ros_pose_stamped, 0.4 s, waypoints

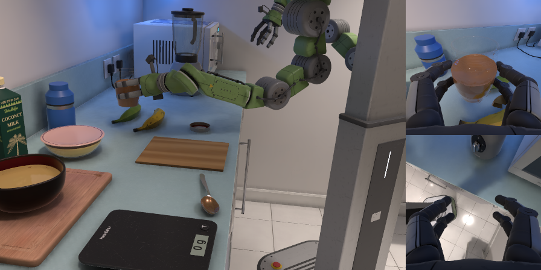R 567 -2 245, 7 45 -89, 99 -15 0, 80, tips 18 -48 147, 18 48 147, -18 48 147, -18 -48 146. L 316 717 139, 85 45 -26, 47 -88 1, 76, tips 18 47 147, 18 -45 146, -18 -44 147, -18 45 146. Base. Camera -883 1113 437, 82 -47 -34, -48 -87 4
right_pose: {position: {x: 0.5675, y: -0.0020, z: 0.2448}, orientation: {x: -0.739, y: -0.633, z: -0.175, w: 0.153}}
right_gripper: {position: 0.0804}
right_thumb: {thumb_x: 0.0182, thumb_y: -0.0482, thumb_z: 0.1468}
right_index: {index_x: 0.0184, index_y: 0.0482, index_z: 0.1466}
right_middle: {middle_x: -0.0184, middle_y: 0.0475, middle_z: 0.1469}
right_ring: {ring_x: -0.0184, ring_y: -0.0476, ring_z: 0.1464}
left_pose: {position: {x: 0.3162, y: 0.7168, z: 0.1391}, orientation: {x: -0.770, y: -0.195, z: -0.590, w: 0.143}}
left_gripper: {position: 0.0757}
left_thumb: {thumb_x: 0.0181, thumb_y: 0.0467, thumb_z: 0.1466}
left_index: {index_x: 0.0184, index_y: -0.0449, index_z: 0.1465}
left_middle: {middle_x: -0.0184, middle_y: -0.0439, middle_z: 0.1465}
left_ring: {ring_x: -0.0184, ring_y: 0.0451, ring_z: 0.1464}
base: {forward: 0.0000, left: 0.0000, turn_left: 0.000}

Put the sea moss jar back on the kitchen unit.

right_pose: {position: {x: 0.5675, y: -0.0020, z: 0.2446}, orientation: {x: -0.739, y: -0.633, z: -0.175, w: 0.152}}
right_gripper: {position: 0.0805}
right_thumb: {thumb_x: 0.0182, thumb_y: -0.0482, thumb_z: 0.1462}
right_index: {index_x: 0.0184, index_y: 0.0485, index_z: 0.1463}
right_middle: {middle_x: -0.0184, middle_y: 0.0479, middle_z: 0.1469}
right_ring: {ring_x: -0.0184, ring_y: -0.0479, ring_z: 0.1464}
left_pose: {position: {x: 0.3011, y: 0.7954, z: 0.0984}, orientation: {x: -0.730, y: -0.314, z: -0.559, w: 0.236}}
left_gripper: {position: 0.0610}
left_thumb: {thumb_x: 0.0182, thumb_y: 0.0197, thumb_z: 0.1426}
left_index: {index_x: 0.0184, index_y: -0.0030, index_z: 0.1356}
left_middle: {middle_x: -0.0184, middle_y: -0.0031, middle_z: 0.1357}
left_ring: {ring_x: -0.0184, ring_y: 0.0031, ring_z: 0.1356}
base: {forward: 0.0001, left: 0.0000, turn_left: 0.000}
